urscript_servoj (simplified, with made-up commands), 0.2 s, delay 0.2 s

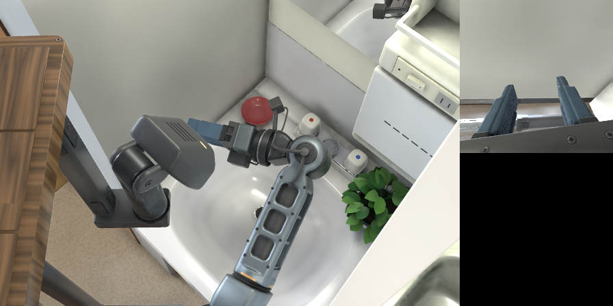R joints -14 25 -45 91 -80 99 0, 463 460 992, -91 37 -19, 28 21 -94, 54. Torso joints 432. Camera 551 -43 1930, -3 44 -90, 100 -1 -3
servoj([-0.2386, 0.4415, -0.7906, 1.5868, -1.3963, 1.7277, -0.0074])
rq_move(109)
set_torso([0.432])

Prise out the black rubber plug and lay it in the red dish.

servoj([-0.1124, 0.3716, -0.8456, 1.6228, -1.6991, 1.7047, -0.1832])
